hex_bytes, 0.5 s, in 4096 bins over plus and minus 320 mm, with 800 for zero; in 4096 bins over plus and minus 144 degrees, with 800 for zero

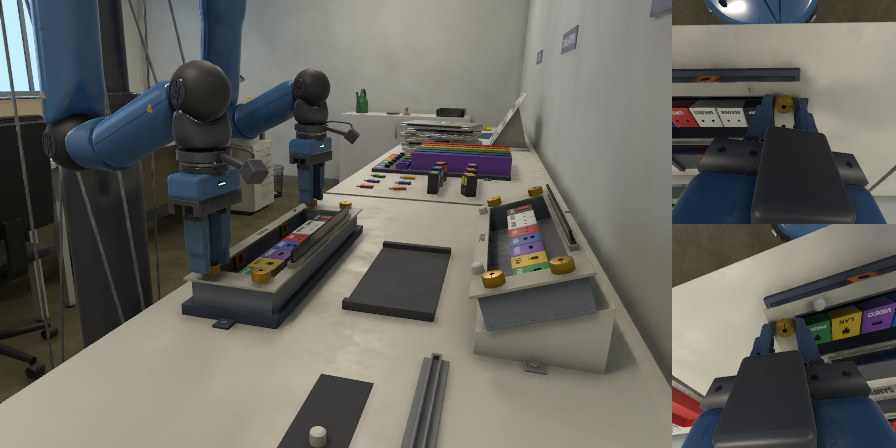R -170 240 666, 0 100 0, 39 0 92, 34. L -49 240 1069, 0 100 0, 47 0 88, 34. Base. Camera 1118, 0 27 96, 100 -2 0

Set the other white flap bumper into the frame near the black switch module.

6046857CD8027FE800A497D09907978077F061DA47800800800
